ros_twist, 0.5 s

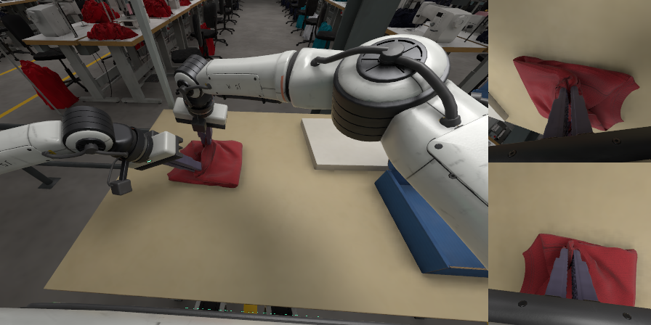R 582 152 873, 34 13 -93, -1 -99 -14, 8. L 465 164 871, 42 -39 -82, 1 91 -42, 6. Base. Head 3 49. Camera 148 4 1259, 66 3 -75, 5 -100 0

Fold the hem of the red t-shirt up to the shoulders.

right_twist: {linear: {x: 0.001, y: 0.018, z: -0.015}, angular: {x: 0.05, y: -0.01, z: 0.00}}
right_gripper: {position: 0.044}
left_twist: {linear: {x: 0.001, y: 0.014, z: -0.024}, angular: {x: 0.37, y: -0.08, z: 0.03}}
left_gripper: {position: 0.016}
cmd_vel: {linear: {x: 0.000, y: 0.000}, angular: {z: 0.000}}
head: {pan: 0.00, tilt: 0.00}
